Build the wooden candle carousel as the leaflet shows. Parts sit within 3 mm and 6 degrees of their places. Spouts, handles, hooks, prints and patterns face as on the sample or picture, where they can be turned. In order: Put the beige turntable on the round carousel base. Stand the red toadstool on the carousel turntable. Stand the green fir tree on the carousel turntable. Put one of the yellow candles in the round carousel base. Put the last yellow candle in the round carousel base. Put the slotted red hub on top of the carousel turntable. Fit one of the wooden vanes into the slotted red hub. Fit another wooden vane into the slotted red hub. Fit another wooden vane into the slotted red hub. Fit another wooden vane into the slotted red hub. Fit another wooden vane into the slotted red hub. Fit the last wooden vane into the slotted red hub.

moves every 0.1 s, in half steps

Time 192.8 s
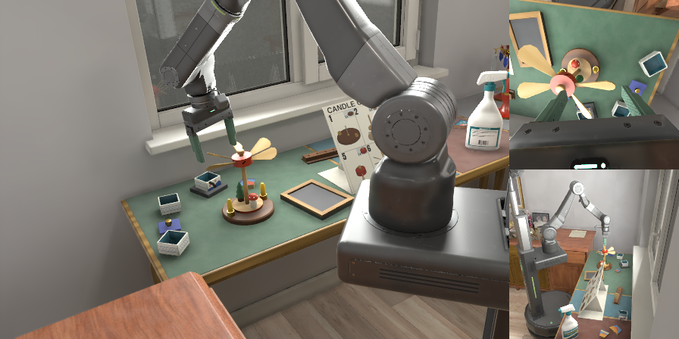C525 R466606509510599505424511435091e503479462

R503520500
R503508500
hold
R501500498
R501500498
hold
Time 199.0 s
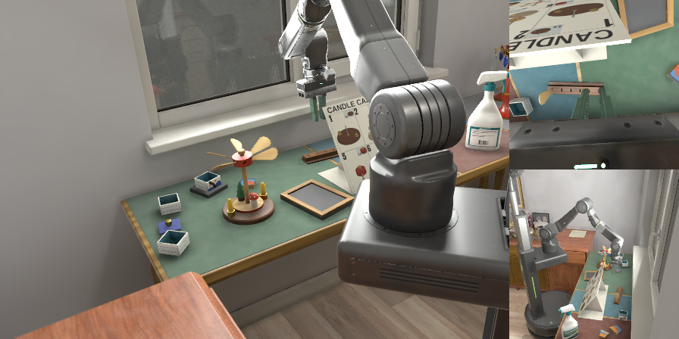C525 R540617583504600498411503455016e539500513

R575520573499508502500
R575520573499508502500
R573522572499508502500
R570520567499506502500
R561520558499506502500
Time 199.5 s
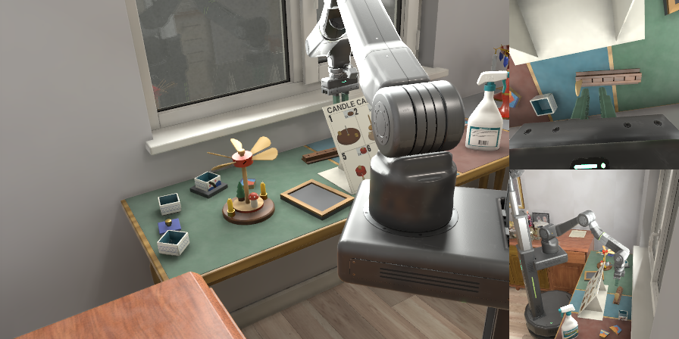C525 R560623604502600495408500462016e551518526

R542524537
R519530518502502501500
R505520504
R503510500
hold
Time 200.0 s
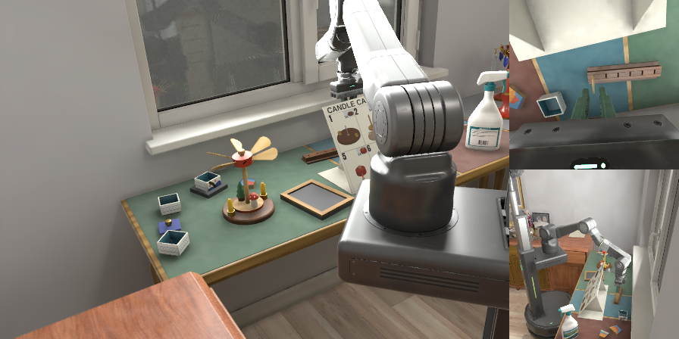C525 R566629609501600495407499464016e554528530

hold
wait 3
R498498496
hold
hold
R500498497
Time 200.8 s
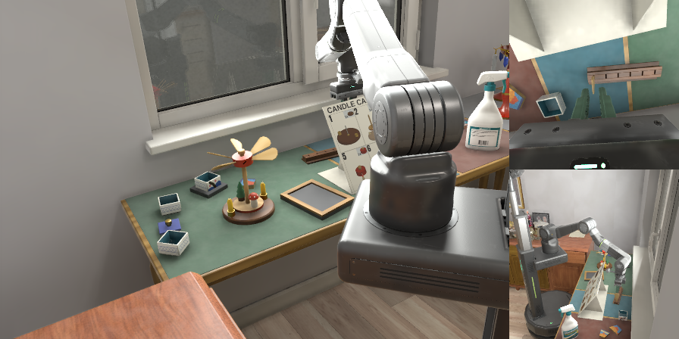C525 R566630609501600495407499464016e554527530

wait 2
R500510497
R500522497
R501536496
R501542496500500497500
R501536496
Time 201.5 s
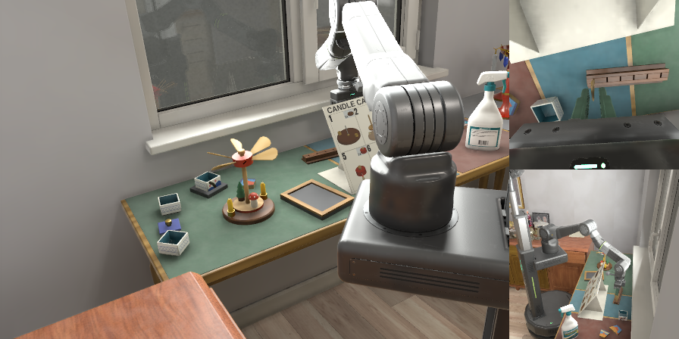C525 R566637609502600495407500464016e554532532

R500524497
R500512497
R500506497
hold
R501498498500500500484
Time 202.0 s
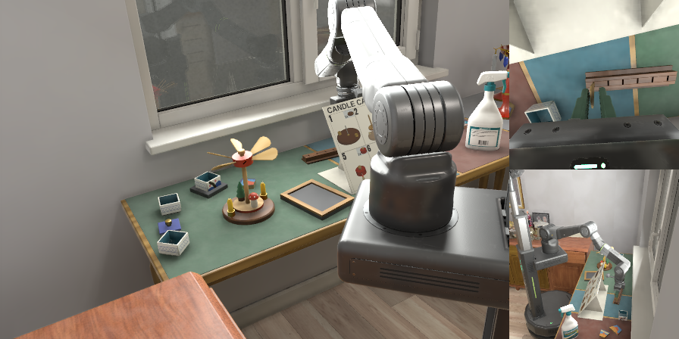C525 R566641609502600495407500464016e553534533

hold
hold
hold
hold
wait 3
R500484497
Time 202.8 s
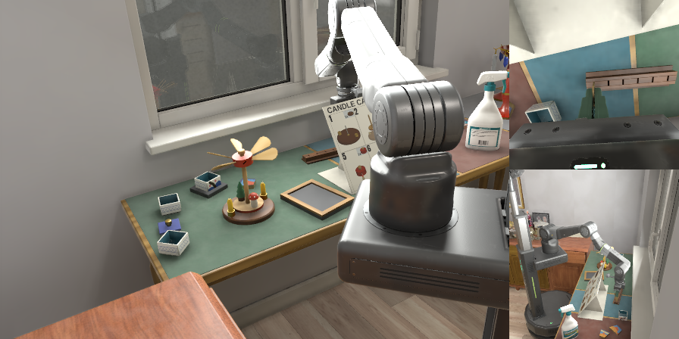C525 R566641609502600495407500464002e553534533

R498466496
R495448491501498498500
R486440482501492496500
R470450464501482488500
R453466446502474481500
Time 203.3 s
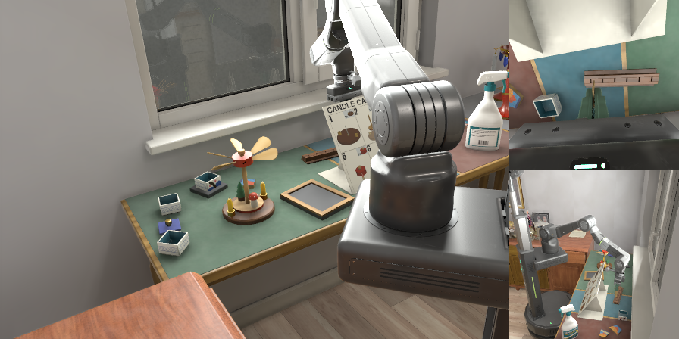C525 R562629605507600496410505458002e550522528

R445472437502470478500
R446472436502468478500
R445472437502470478500
R445472437503470477500
R445472437503468477500
